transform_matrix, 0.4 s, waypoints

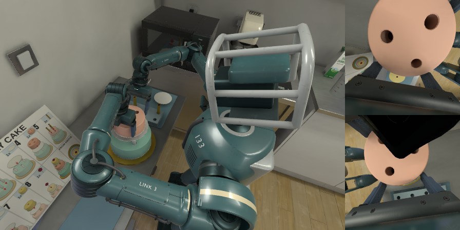R 413 -180 1017, 5 34 -94, 100 -10 1, 91. L 425 -52 1009, 0 1 -100, -99 10 0, 91. Base. Camera 176 392 1642, 7 -68 -73, -97 -21 10
right matrix: 0.086 0.995 0.048 0.413 0.934 -0.097 0.344 -0.180 0.347 0.015 -0.938 1.017; gripper: 0.091
left matrix: -0.101 -0.995 0.004 0.425 -0.995 0.101 0.012 -0.052 -0.012 -0.003 -1.000 1.009; gripper: 0.091
base: 0.000 0.000 0.000

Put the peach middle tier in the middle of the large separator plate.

right matrix: 0.080 0.995 0.064 0.413 0.927 -0.098 0.362 -0.174 0.366 0.030 -0.930 1.014; gripper: 0.089
left matrix: -0.112 -0.994 0.005 0.423 -0.994 0.112 -0.007 -0.057 0.007 -0.006 -1.000 1.002; gripper: 0.090
